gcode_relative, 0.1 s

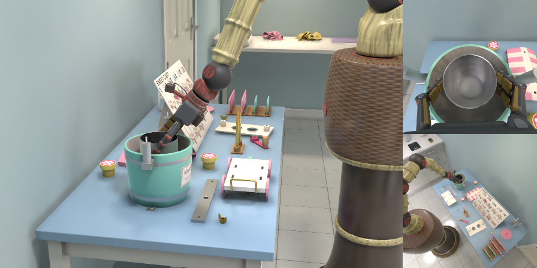R 734 283 152, 62 -5 -78, -7 -100 0, 109. Base. Camera 542 1639 662, 4 -94 -33, -100 -5 0

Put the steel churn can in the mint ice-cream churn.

G91 G1 X0.0 Y0.0 Z0.0 A0.0 B0.0 C0.0 S122.4
